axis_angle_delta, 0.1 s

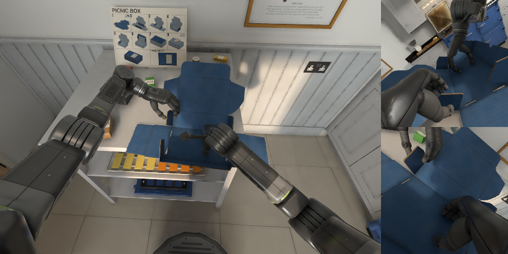R 461 -37 878, 1 8 -100, 100 0 1, 49, tips 15 15 124, 21 79 125, 4 79 125, -12 80 122, -28 82 109. L 558 113 934, -10 -33 -94, 4 94 -34, 34, tips 15 -22 124, 21 -71 125, 4 -71 126, -13 -72 122, -28 -74 109. Base. Head 3 51. Camera 66 4 1474, 63 3 -78, 5 -100 0

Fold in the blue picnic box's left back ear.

right position: -0.1 -0.1 -1.0; rotation: 0.07 0.99 0.09 1.1; gripper: 5.8; thumb: 0.0 -0.3 0.0; index: 0.0 0.0 0.0; middle: 0.0 1.3 0.4; ring: 0.0 0.0 0.0; little: 0.0 0.0 0.0
left position: 0.1 0.0 0.0; gripper: 3.3; thumb: 0.0 -0.1 0.0; index: 0.0 0.1 0.0; middle: 0.0 0.1 0.0; ring: 0.0 0.2 0.0; little: 0.0 0.2 0.0
base: 0.0 0.0 0.0
